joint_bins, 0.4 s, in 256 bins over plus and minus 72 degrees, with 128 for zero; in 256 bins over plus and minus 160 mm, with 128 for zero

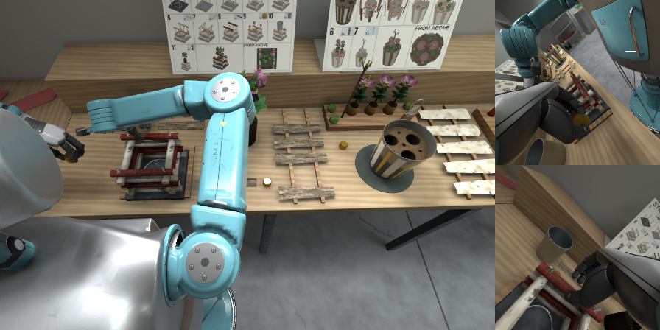R joints 106 12 -100 106 58 -85 98, 487 12 166, 4 -1 -100, 100 -1 4, 27, tips 15 26 125, 21 68 125, 4 68 125. L joints 105 64 -92 121 118 -62 -37, 377 176 203, 0 0 -100, -1 100 0, 19, tips 15 -28 124, 24 -61 125, 7 -64 125. Torso joints 318. Base. Camera -15 -300 787, 51 -1 -86, -3 -100 -1

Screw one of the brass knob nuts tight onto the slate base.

145 140 141 134 149 120 116 72 128 128 128 128 128 128 128 128 128 131 102 122 133 112 144 159 12 128 128 128 128 128 129 128 128 128 128 128 128 128
